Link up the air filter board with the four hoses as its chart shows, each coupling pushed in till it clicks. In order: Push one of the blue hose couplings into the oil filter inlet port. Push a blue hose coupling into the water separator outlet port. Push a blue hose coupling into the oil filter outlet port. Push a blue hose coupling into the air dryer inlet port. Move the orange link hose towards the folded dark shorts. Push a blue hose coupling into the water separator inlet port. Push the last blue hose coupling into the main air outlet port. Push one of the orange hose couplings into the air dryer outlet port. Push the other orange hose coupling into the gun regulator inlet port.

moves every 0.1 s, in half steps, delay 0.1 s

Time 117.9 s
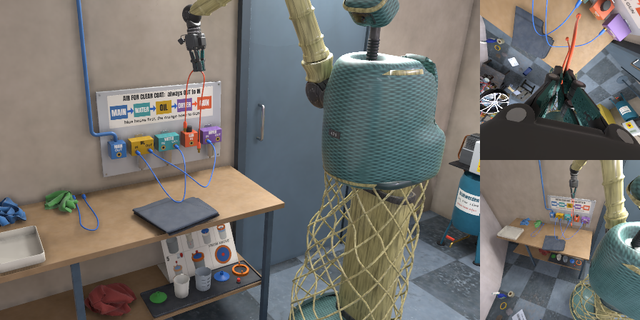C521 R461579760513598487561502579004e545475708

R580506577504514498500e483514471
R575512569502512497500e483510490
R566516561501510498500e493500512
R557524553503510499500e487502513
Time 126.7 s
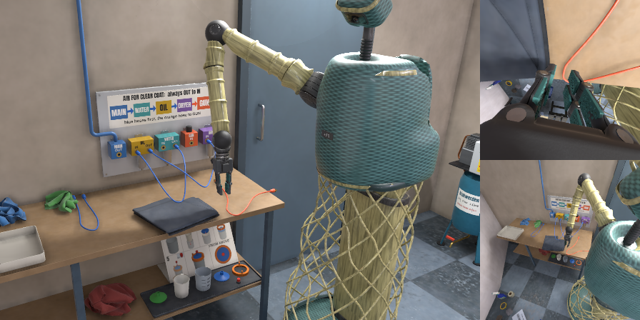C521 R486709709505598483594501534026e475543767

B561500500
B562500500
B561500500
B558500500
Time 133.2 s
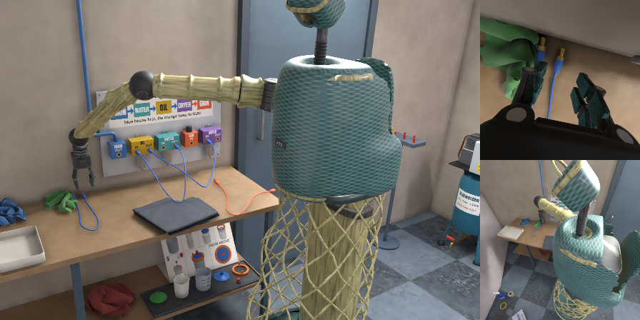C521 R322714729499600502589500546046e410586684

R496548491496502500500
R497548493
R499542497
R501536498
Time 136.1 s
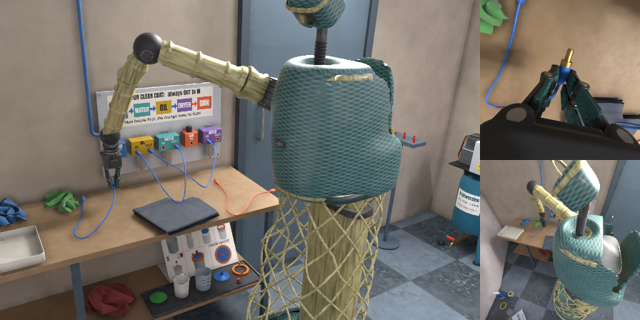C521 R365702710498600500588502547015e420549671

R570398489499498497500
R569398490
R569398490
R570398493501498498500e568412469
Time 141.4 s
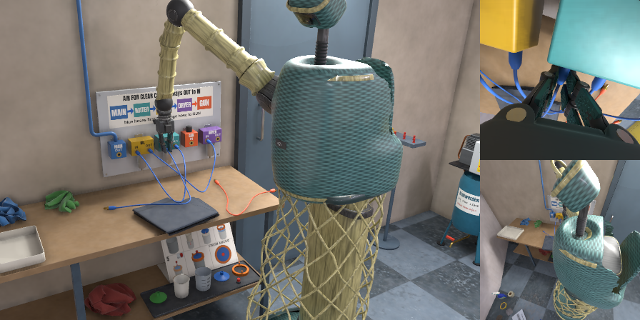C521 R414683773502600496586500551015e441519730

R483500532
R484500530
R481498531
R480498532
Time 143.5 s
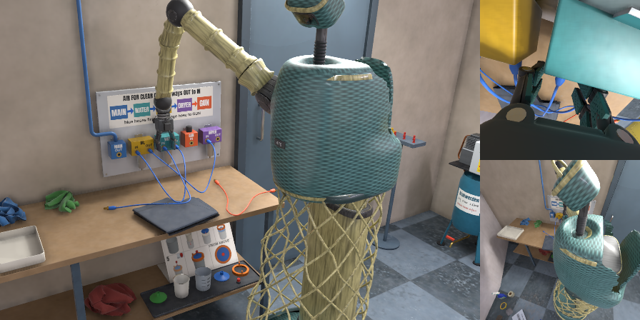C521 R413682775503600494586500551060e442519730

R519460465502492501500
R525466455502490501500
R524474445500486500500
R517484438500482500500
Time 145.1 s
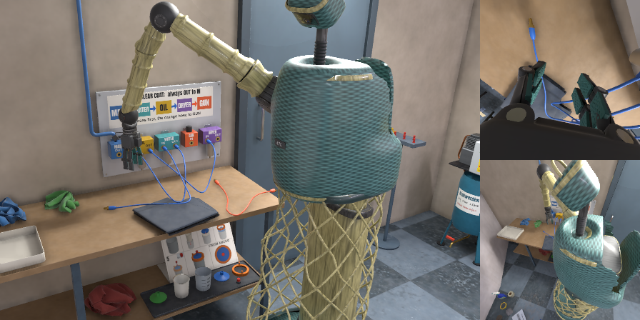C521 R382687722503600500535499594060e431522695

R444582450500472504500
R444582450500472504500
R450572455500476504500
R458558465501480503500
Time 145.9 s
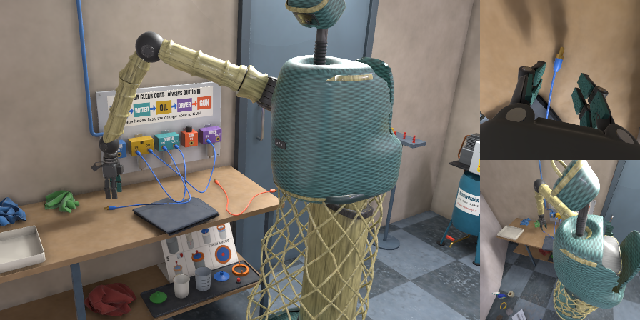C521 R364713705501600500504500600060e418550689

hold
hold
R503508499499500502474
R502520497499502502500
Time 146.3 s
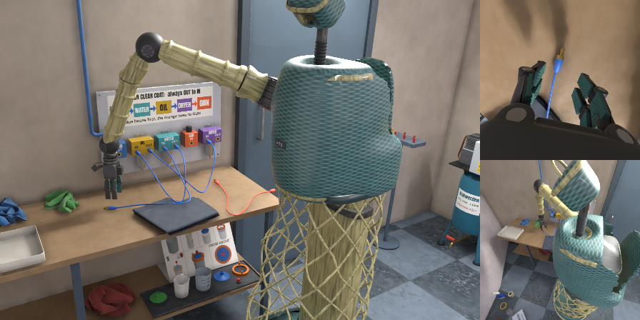C521 R364714705500600500504500600060e418550689

R504536493
R503546488500504500500
R503548490
R501542494
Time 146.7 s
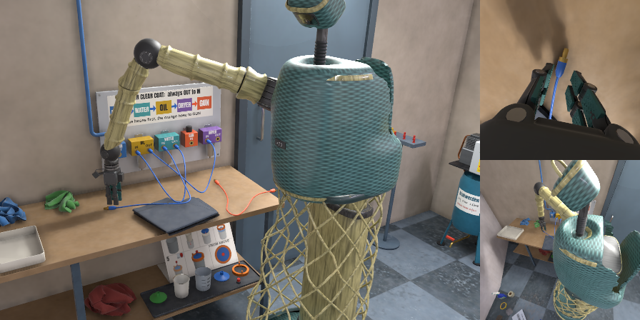C521 R365722704500600500506500600034e416556689

R504536498
R503530499
R500522500
R500514500
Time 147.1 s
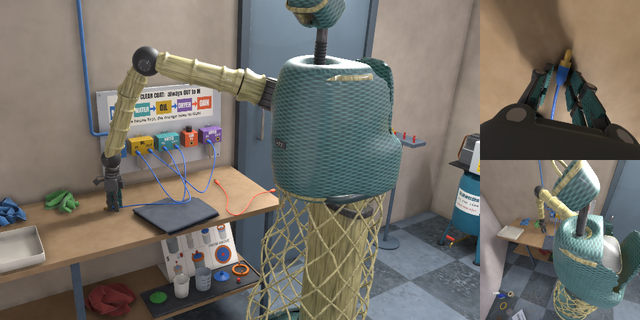C521 R365730703500600500506500600034e414563689

hold
hold
R500500500500500500466
R500498500
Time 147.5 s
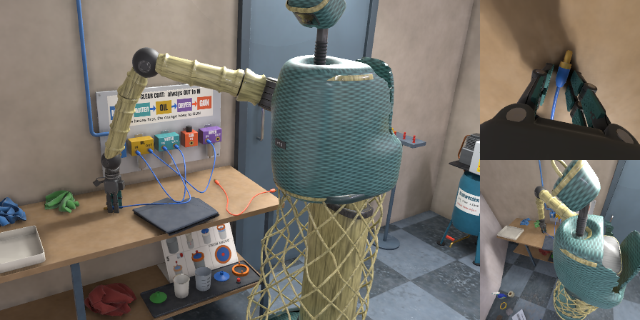C521 R365731703500600499506501600034e413565690

hold
R502494501
R503488499
R501480498
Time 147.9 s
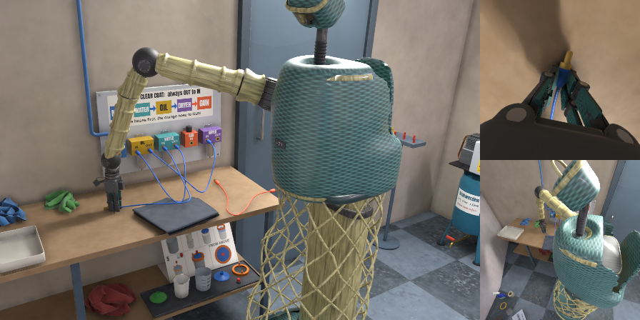C521 R365730704500600499506501600015e413565690

R501464498499502502500
R503446499499504502500
R503424502501512503500
R505408503502520501500e525424471
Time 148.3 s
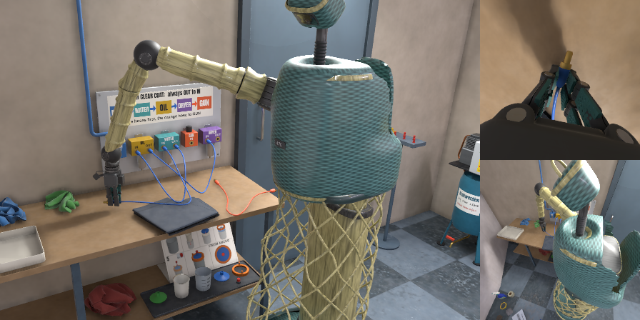C521 R365722704498600499509501600015e415558691

R507394504502530501500
R510386503502536504500
R510384506502540504500
R513386510502542504500
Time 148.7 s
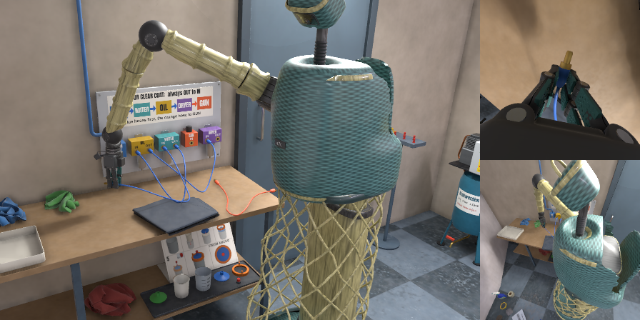C521 R367699705495600501532501595015e422539685

R521398520502542504500
R531416530503542502500
R540446546503542502500
R545474558505542503500
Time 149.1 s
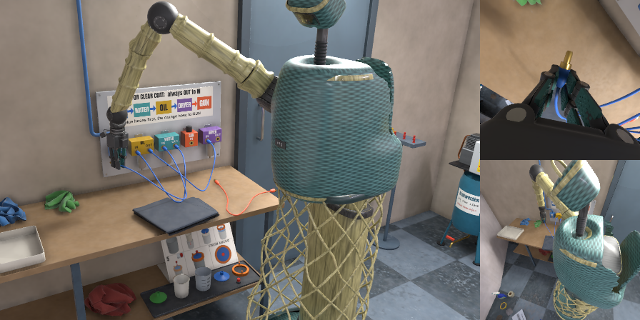C521 R372678711493600504560501580015e432522679

R532502566505540503500
R512520568503534502500
R492532563502528501500e472540511
R477532556503524502500e471546506
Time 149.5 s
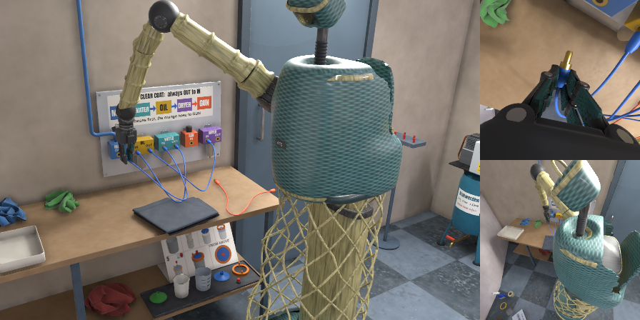C521 R377679723493599508578501563015e433521680

R476524544503516502500e475540506
R482512534502510501500e484526511
R488502523e491514511
R494500513
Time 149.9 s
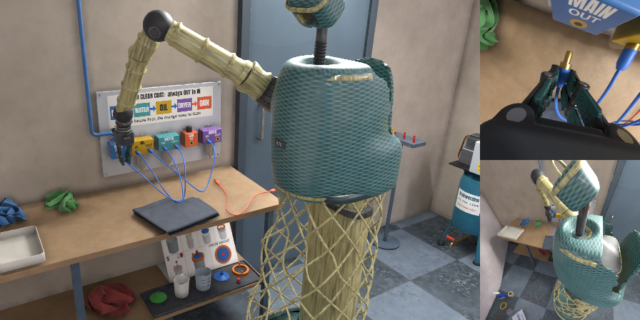C521 R372684734494599510586501551015e427529682

R497498505
R500498500
hold
hold
hold
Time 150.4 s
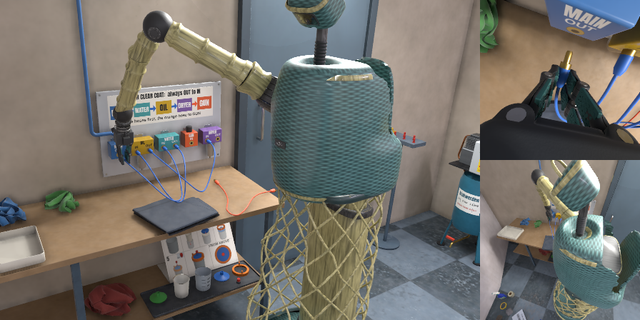C521 R371684735493599510586501551015e427530683

hold
hold
hold
R502498497
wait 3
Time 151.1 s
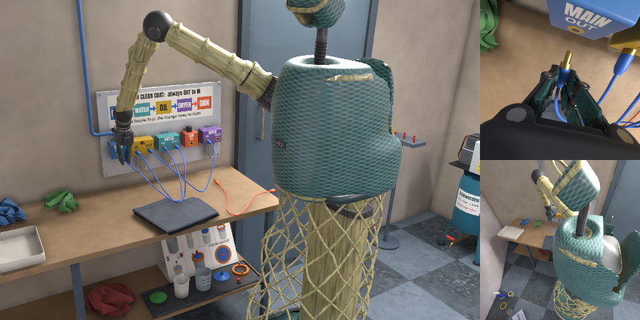C521 R371684735493599510586501551015e427530683

R499500502498500499500
R497500505495500497500
R495500509493500496500
R493500508493500496500
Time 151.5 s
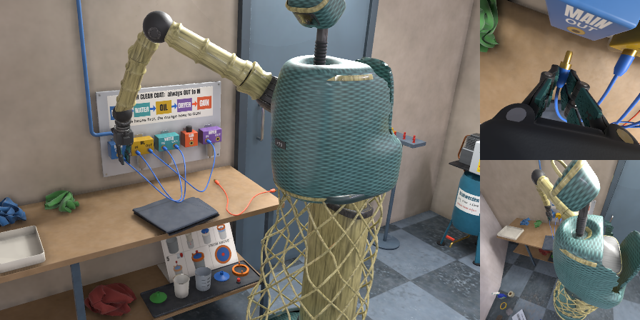C521 R371685736494599508586501551015e427531684

R495500509493500496500
R495498509493500496500
R495496509
R497498510
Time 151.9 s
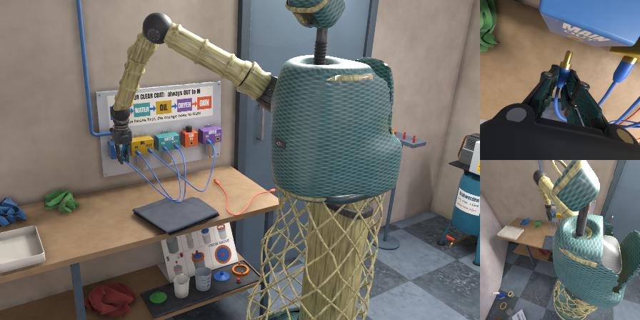C521 R369685737498600503586500552015e426532688

R495498509
R495498509
R495498509
R497498510
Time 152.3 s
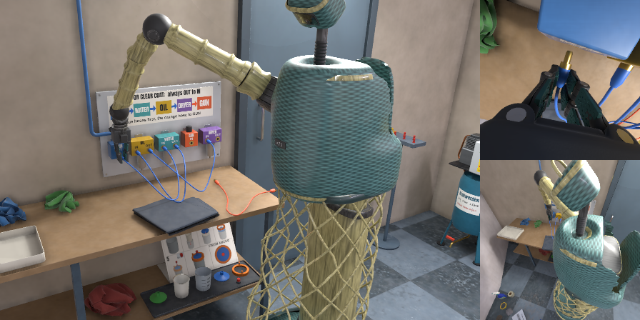C521 R368685740498600503586500552015e425533690

R497498510
R495498509
R494498510
R492498514
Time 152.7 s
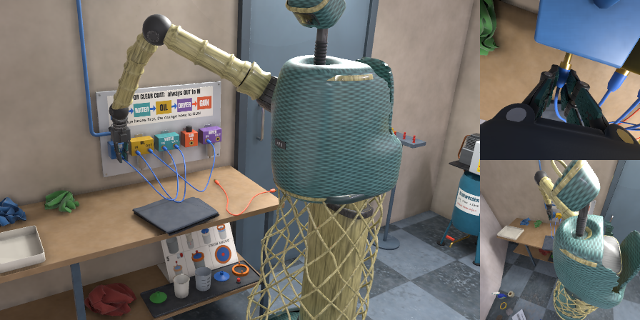C521 R367685741498600502586500552015e425534691

R489500519
R486500522
R484500526
R482500529
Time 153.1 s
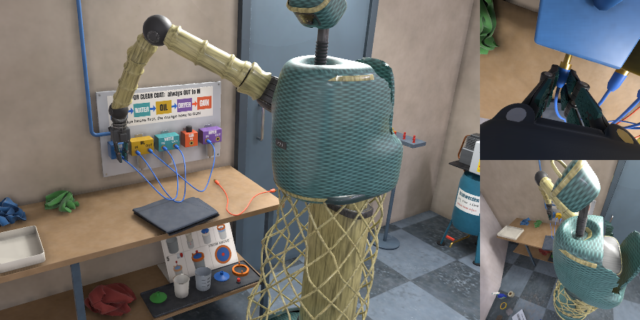C521 R367684741500600501586500552015e424535692

R480502532
R498504503500500500500 B500500500
hold
hold
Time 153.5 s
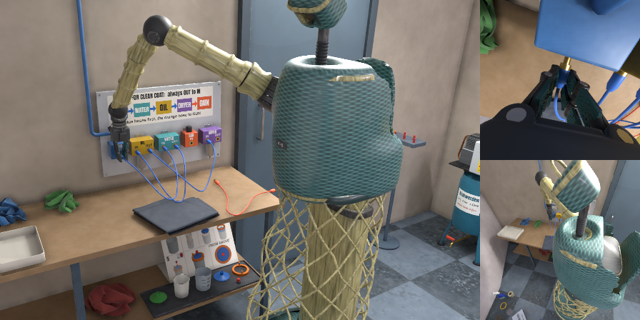C521 R367684741500600500586500552015e424535693

hold
hold
R498498503
hold
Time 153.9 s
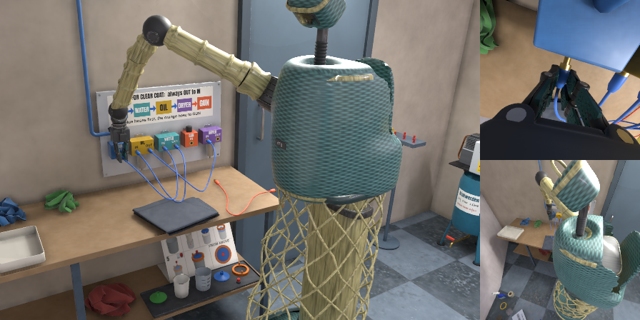C521 R367685741500600500586500552015e424535693

R501498498
R504498498
hold
hold
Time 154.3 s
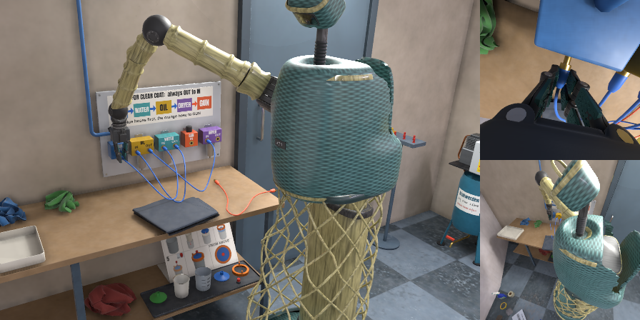C521 R367685741500600500586500552015e424534692

R502498497
hold
hold
hold
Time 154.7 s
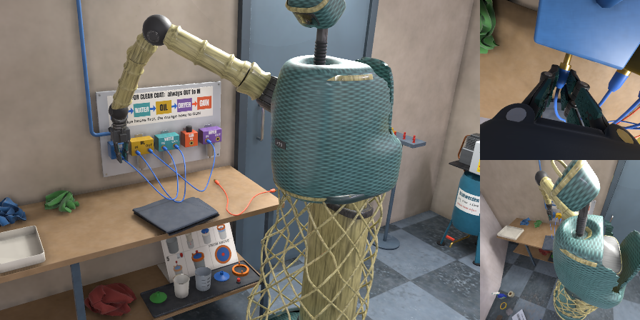C521 R367685741500600500586500552015e424534692

hold
hold
R502498501
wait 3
R504498493
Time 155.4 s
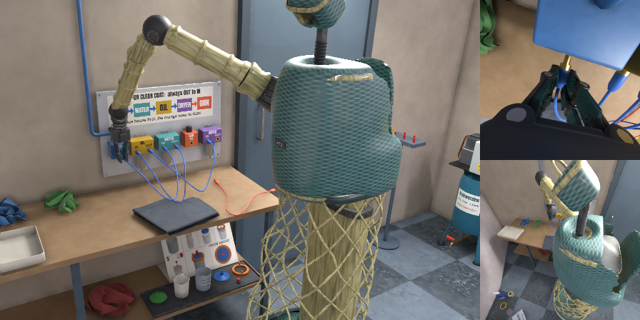C521 R367685741500600500586500552015e424534692

R508498486
R512498479
R516496474
R514496478
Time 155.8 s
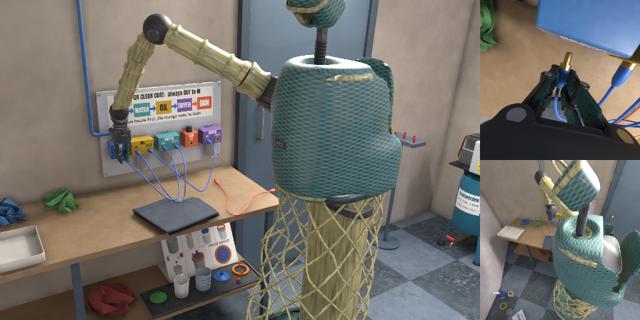C521 R369685738500600500586500552015e425533691

R508498484
R505500491
hold
hold
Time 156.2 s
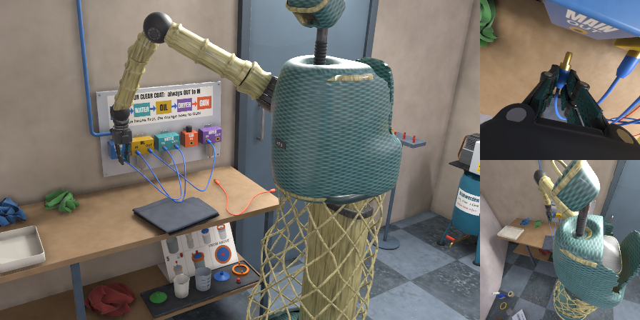C521 R370685735500600500586500552015e426532689

R501498498
hold
hold
R498498503503500502500
R495498509507500504500
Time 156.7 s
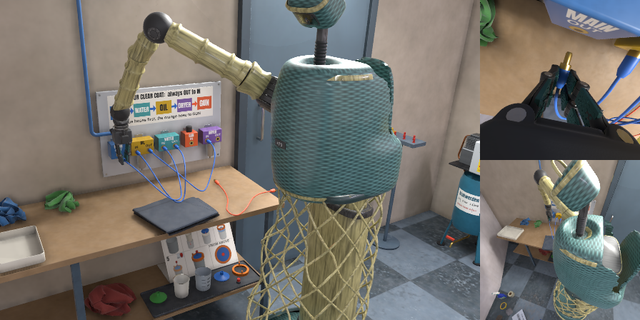C521 R370685735500600500586500552015e426532689

R492500516512500507500
R489500522515500509500
R489498519515500509500
R493498512510500506500
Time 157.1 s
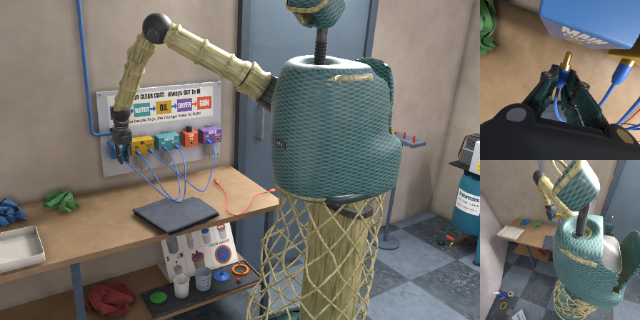C521 R368685739495600508586500552015e425532686

R497498505505500503500
hold
hold
hold
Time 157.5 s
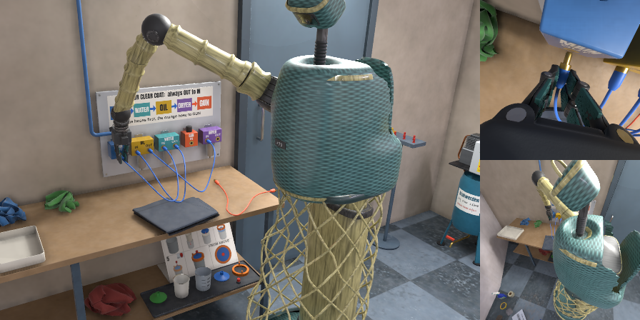C521 R367685740492599513586500552015e425533684

R502498501
R501498503
R498498503
R498498503
hold
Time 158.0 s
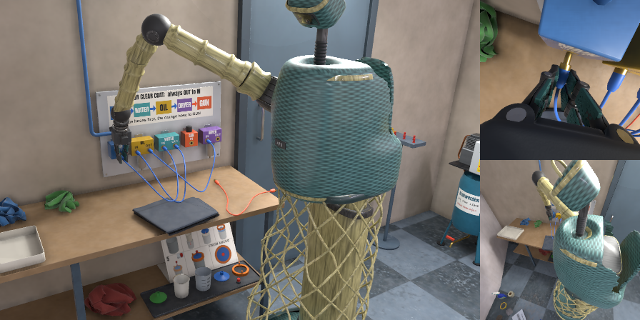C521 R367685741492599513586500552015e425533685

R501498503
R498498503
R498498503
R498500503
